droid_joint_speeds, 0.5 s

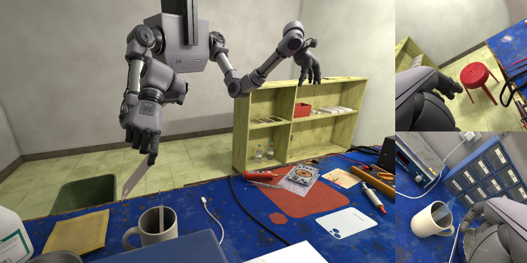R joints 14 22 111 -10 -97 21, 484 -463 184, -11 -26 -96, 87 -50 4, 37, tips 15 12 113, 24 82 114, 5 44 63, -12 42 56, -28 40 51. L joints 43 -13 92 -53 -115 56, 552 285 302, 7 -1 -100, -20 -98 -1, 96, tips 15 12 123, 26 -105 124, 5 -106 125, -16 -106 122, -40 -102 103. Torso joints 433. Base. Camera 896 -641 406, -72 60 -34, 65 76 -3

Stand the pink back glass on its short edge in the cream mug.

[0.07, 0.65, -0.07, 1.14, 0.29, 0.64, 0.78, 0.000, 0.000, 0.000, 0.000, 0.000, 0.000, 0.000, 0.000, 0.000, 0.000, 0.000, 0.000, 0.000, 0.000, 0.000, 0.00, 0.00, 0.00, 0.00, 0.00, 0.00, 0.00, 0.000, 0.000, 0.000, 0.000, 0.000, 0.000, 0.000, 0.000, 0.000, 0.000, 0.000, 0.000, 0.000, 0.000, 0.000, 0.000, 0.000, 0.000, 0.000]
